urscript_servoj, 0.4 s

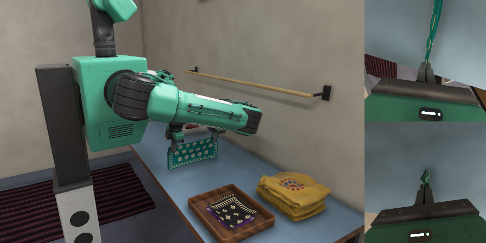R joints 72 7 -90 77 78 -71 -110, 592 110 126, -1 24 -97, 0 -97 -24, 2. L joints 82 25 -112 128 72 -88 106, 350 111 127, -1 24 -97, -1 -97 -24, 2. Torso joints 736. Base. Camera -109 -902 637, 43 85 -31, 89 -46 -3
servoj([1.2634, 0.1282, -1.5711, 1.3518, 1.3645, -1.2429, -1.9178]) # right
rq_move(251) # right
servoj([1.4250, 0.4407, -1.9604, 2.2313, 1.2578, -1.5391, 1.8490]) # left
rq_move(250) # left
set_torso([0.736])
set_base([0.000, 0.000, 0.0000])

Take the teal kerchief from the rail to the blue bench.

servoj([1.2038, 0.2488, -1.5513, 1.4298, 1.3595, -1.1353, -1.9776]) # right
rq_move(255) # right
servoj([1.3828, 0.2853, -1.9727, 2.1125, 1.2886, -1.6087, 1.8997]) # left
rq_move(247) # left
set_base([0.000, 0.000, -0.0001])
